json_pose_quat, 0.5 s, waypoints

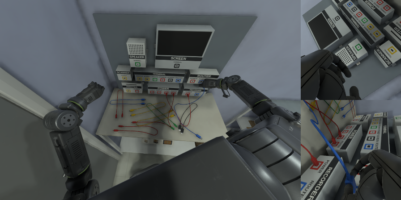R 483 -602 1060, 57 -32 -76, 50 87 0, 4, tips 14 27 90, 16 50 92, 5 38 52, -9 37 46, -19 35 42. L 542 96 1255, 98 6 -17, -6 100 0, 10, tips 14 -23 90, 14 -56 91, 6 -36 62, -8 -33 55, -18 -33 50. Base. Head -22 52. Camera 122 -31 1595, 57 -23 -79, -37 -93 0
{"right": {"position": [0.483, -0.602, 1.060], "rotation": [0.337, 0.241, 0.906, -0.089], "gripper": 0.004, "thumb": [0.014, 0.027, 0.090], "index": [0.016, 0.050, 0.092], "middle": [0.005, 0.038, 0.052], "ring": [-0.009, 0.037, 0.046], "little": [-0.019, 0.035, 0.042]}, "left": {"position": [0.542, 0.096, 1.255], "rotation": [0.643, -0.020, 0.765, 0.020], "gripper": 0.010, "thumb": [0.014, -0.023, 0.090], "index": [0.014, -0.056, 0.091], "middle": [0.006, -0.036, 0.062], "ring": [-0.008, -0.033, 0.055], "little": [-0.018, -0.033, 0.050]}, "base": [0.000, 0.000, 0.000], "head": [-0.377, 0.908]}

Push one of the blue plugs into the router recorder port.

{"right": {"position": [0.495, -0.604, 1.061], "rotation": [0.342, 0.207, 0.914, -0.076], "gripper": 0.000, "thumb": [0.016, 0.042, 0.082], "index": [0.018, 0.034, 0.081], "middle": [0.005, 0.038, 0.051], "ring": [-0.008, 0.037, 0.045], "little": [-0.018, 0.035, 0.042]}, "left": {"position": [0.541, 0.097, 1.255], "rotation": [0.643, -0.021, 0.765, 0.020], "little": [-0.017, -0.033, 0.049]}}
